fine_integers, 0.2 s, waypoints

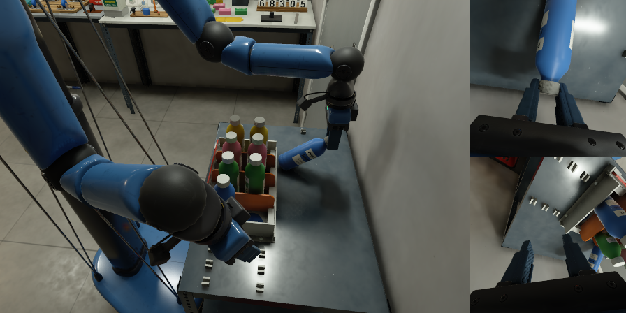R 417 -300 1054, 32 29 -90, -67 75 0, 46. L 630 65 987, 8 -1 -100, 3 100 -1, 28. Base. Camera 442 -555 1517, -9 71 -70, 99 12 -2
41657,-30013,105352,-9679,25396,2232,4646,63002,6480,98684,499,30602,-118,2800,0,0,0

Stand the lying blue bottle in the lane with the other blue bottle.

41669,-30019,105405,-9678,25395,2229,4646,60111,6540,100970,507,31965,-64,2555,-1,21,3
